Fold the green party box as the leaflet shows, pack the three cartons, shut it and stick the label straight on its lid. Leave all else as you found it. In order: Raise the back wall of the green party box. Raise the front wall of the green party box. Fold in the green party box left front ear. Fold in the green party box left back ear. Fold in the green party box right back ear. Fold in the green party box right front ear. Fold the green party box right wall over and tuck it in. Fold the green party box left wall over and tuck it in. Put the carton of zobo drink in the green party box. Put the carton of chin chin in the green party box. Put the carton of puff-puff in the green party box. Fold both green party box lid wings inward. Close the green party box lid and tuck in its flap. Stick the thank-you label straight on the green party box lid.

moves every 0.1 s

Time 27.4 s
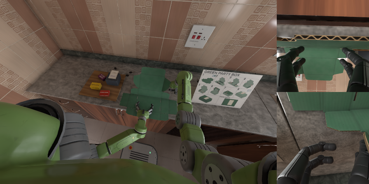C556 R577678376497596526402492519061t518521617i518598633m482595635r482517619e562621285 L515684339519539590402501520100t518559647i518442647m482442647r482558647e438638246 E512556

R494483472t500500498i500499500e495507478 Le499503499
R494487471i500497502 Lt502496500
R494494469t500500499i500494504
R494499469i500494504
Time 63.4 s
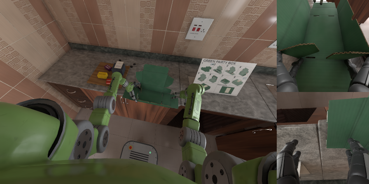C556 R598682358506595531402499522126t518426646i518574647m482574647r482427647e565625268 L501683370570570486478503402126t518600628i518398629m482437647r482570645e456614306 E512556

R518502547492500501500
R512501549491500502500
R508501544492500501500
R502499533495500500500
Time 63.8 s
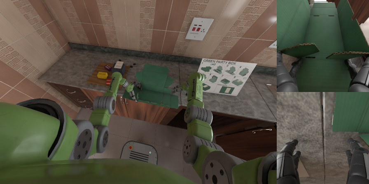C556 R604683376504598520402499522126t518426646i518574647m482574647r482427647e574611292 L501683370570570486478503402126t518600628i518398629m482436647r482570645e456614306 E512556

R495499520497500500500 L502509496
R486499511
R481499506
R481500500501500500500
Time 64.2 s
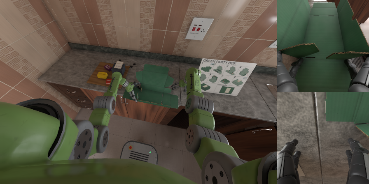C556 R600682381504598517402500522126t518426646i518574647m482574647r482427647e573605299 L501683370570570486478503402126t518600628i518398629m482436647r482570645e456614306 E512556

R485501495502500500500
R488502486503500499500e489524475
R489501477505500499500
R487501469506500499500
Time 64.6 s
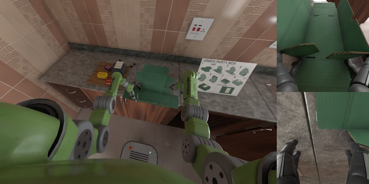C556 R594682376505598522402500522126t518426646i518574647m482574647r482427647e568614289 L501683370570570486478503402126t518600628i518398629m482436647r482570645e456614306 E512556

R484501465506500499500
R480502464506500499500
R477502466506500499500
R473502472504500499500
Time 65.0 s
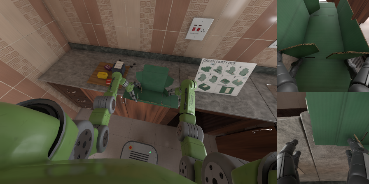C556 R587682362507595531403500523126t518426646i518574647m482574647r482427647e561625270 L501683370570570486478503403126t518600628i518399629m482436647r482569645e456614306 E512556

R470502478
R478501487
R490501495
hold
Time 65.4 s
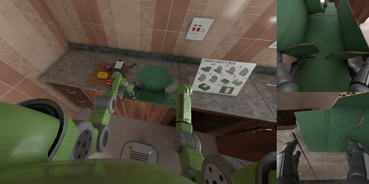C556 R579682356508594532403500523126t518426646i518574647m482573647r482427647e557627262 L502683370570570486478503403126t518600628i518399629m482435647r482569645e456613307 E512556

hold
Rm500502499
hold
hold
R500502502
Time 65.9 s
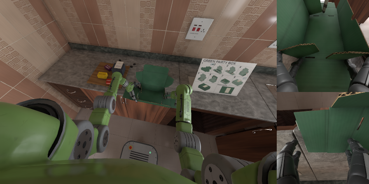C556 R578682356507595532403500523126t518426646i518574647m482573647r482427647e557627262 L501683370570570486478503403126t518600628i518399629m482435647r482569645e456614307 E512556

hold
Rm500503499
hold
hold
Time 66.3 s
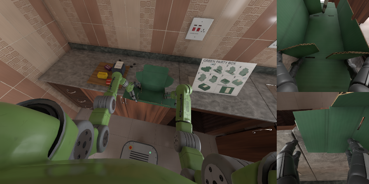C556 R578683357507595532403500523126t518426646i518574647m482574647r482427647e557627262 L501683370570570486478503403126t518600628i518399629m482435647r482569645e456613307 E512556

Rm500502499
hold
R494500501
R481500504
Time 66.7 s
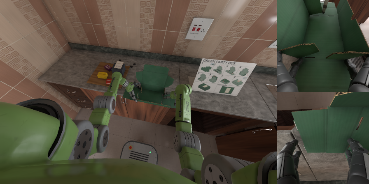C556 R577683357507595532403500523126t518426646i518574647m482573647r482427647e557627262 L501683370570570486478503403126t518600628i518399629m482435647r482569645e456614307 E512556

R472501507m500503498
R475501509
R491500505
R515499493
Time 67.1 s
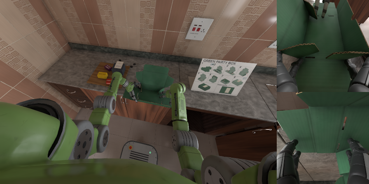C556 R570683359508595532403500523126t518426646i518574647m482575646r482427647e555627263 L502683370570570486478503403126t518600628i518399629m482436647r482569645e456614306 E512556

R536499481499500501500
R548499473497500501500m500501500
R548498470495500501500m500499501
R541498466492500501500
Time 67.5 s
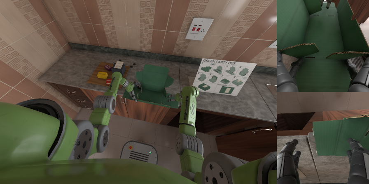C556 R587682348506596528403500522126t518426646i518574647m482576646r482427647e558627259 L501683370570570486478503403126t518600628i518399629m482436647r482569645e456613307 E512556

R530499463489500502500m500498501
R517500462485500503500
R505501461482500504500
R497502460480500504500
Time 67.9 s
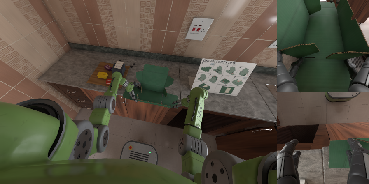C556 R593682331501600508402499522126t518426646i518574647m482575646r482427647e561624257 L501683370570570486478503403126t518600628i518399629m482436647r482569645e456613307 E512556

R493503460479500504500e501492502
R491503464480500504500e501492503 Le501504503
R489502471483500504500e500493503
R488502482489500503500
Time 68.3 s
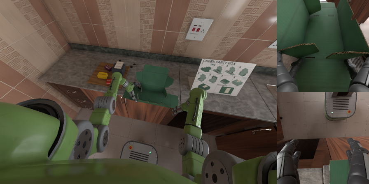C556 R589683317496599484402500522126t518426646i518574647m482575646r482427647e561622257 L501684370570570486478503403126t518600628i518399629m482435647r482569645e456615306 E512556

R486502492494500501500
R483501501
R483500508500500500500
R487500512502500500500
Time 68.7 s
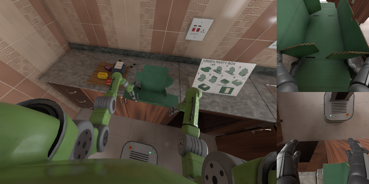C556 R583684318496598482402500522126t518426646i518574647m482575646r482427647e559621257 L502684370570570486478503403126t518600628i518399629m482436647r482569645e456615306 E512556

R493501517504500499500
R499500526508500499500
R502500534511500498500
R501500538512500497500
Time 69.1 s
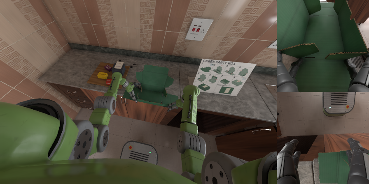C556 R582684329498600493402500522126t518426646i518574647m482574646r482427647e559622260 L502684370570570486478503402126t518600628i518399629m482435647r482569645e456615306 E512556

R498500538513500497500
R495500533517500496500
R492500528519500496500
R487501524518500496500
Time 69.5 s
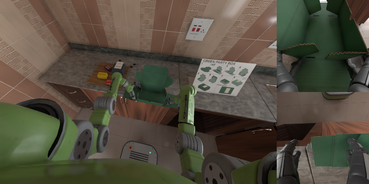C556 R580684342503599515402500522126t518426646i518574647m482573647r482427647e558626260 L502684370570570486478503402126t518600628i518399629m482435647r482569645e456615306 E512556

R480500523515500497500
R471501518510501498500m500501500
R467501512
R472501505500500500500
